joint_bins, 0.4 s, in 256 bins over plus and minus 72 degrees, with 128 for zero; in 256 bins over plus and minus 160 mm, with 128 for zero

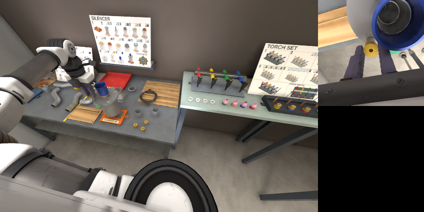R joints -95 110 90 84 70 92 -167, 587 445 226, 0 0 -100, -3 -100 0, 25. Torso joints 561. Base. Head 11 49. Camera 247 16 610, 65 13 -75, 20 -98 0

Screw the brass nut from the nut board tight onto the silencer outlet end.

128 127 129 129 129 127 128 0 128 128 128 128 128 128
